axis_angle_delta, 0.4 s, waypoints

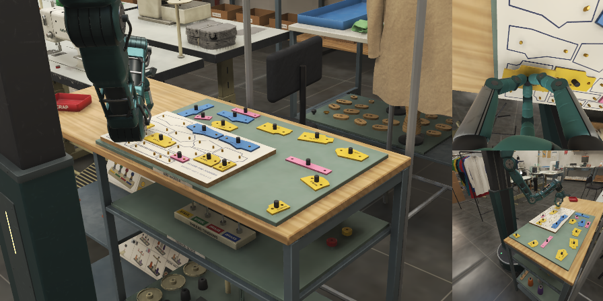R 362 378 69, 0 0 -100, -26 -97 0, 6, tips 0 -11 152, 9 5 152, -11 6 152. Base. Camera -480 -1097 725, 56 71 -42, 77 -64 -5

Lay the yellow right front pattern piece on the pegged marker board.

position: 0.1 -0.1 -1.3; rotation: 0.47 0.72 -0.51 1.0; gripper: 0.0; thumb: 0.0 1.2 -0.7; index: -1.6 -0.9 -1.0; middle: 1.6 -0.9 -1.0
base: 0.0 0.0 0.0
